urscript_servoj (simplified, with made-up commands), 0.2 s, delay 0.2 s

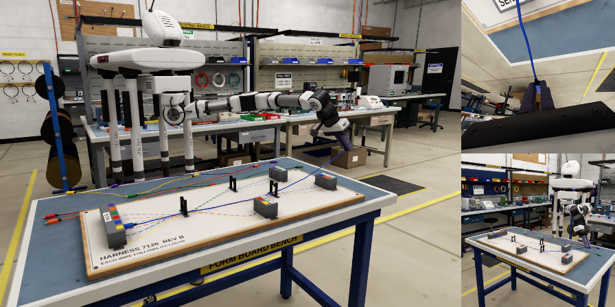R joints -45 99 93 52 111 75 97, 956 319 157, 36 44 -82, -92 34 -21, 11. Torso joints 614. Base. Camera 1488 -805 437, -71 66 -25, 68 73 -1
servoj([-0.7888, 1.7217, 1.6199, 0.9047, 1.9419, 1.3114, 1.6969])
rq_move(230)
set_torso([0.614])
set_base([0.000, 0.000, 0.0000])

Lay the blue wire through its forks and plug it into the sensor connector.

servoj([-0.7423, 1.6726, 1.6270, 0.9366, 1.9523, 1.3728, 1.6240])
rq_move(255)
set_base([0.000, 0.000, -0.0001])
